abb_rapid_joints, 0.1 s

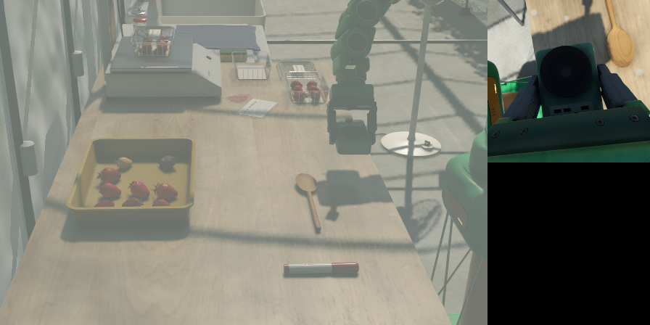R joints 15 3 32 34 142 -17 -79, 434 36 91, 3 59 -81, 100 -4 1, 79. Camera 756 1490 745, -5 -90 -44, -100 5 1
MoveAbsJ [15.5,2.8,32.1,33.9,141.7,-17.3,-79.5], vmax, fine, tool0;
g_MoveTo 79.0;

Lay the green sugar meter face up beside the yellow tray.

MoveAbsJ [8.4,3.3,31.2,32.7,143.9,-16.1,-75.6], vmax, fine, tool0;
g_MoveTo 63.0;
